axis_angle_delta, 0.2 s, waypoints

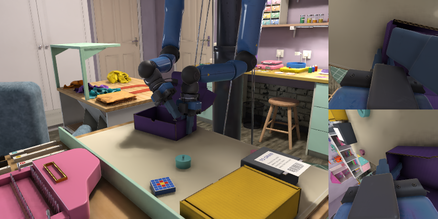R 531 112 109, 3 68 -73, 2 -73 -68, 0. L 476 120 29, 14 1 -99, 3 -100 0, 12. Base. Camera 1289 713 423, -72 -63 -29, -65 76 -3

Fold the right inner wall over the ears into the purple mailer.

right position: 0.0 -0.1 0.0; gripper: 0.0
left position: 0.0 0.0 0.0; rotation: -0.81 -0.58 -0.04 0.4; gripper: 0.0
base: 0.0 0.0 0.0
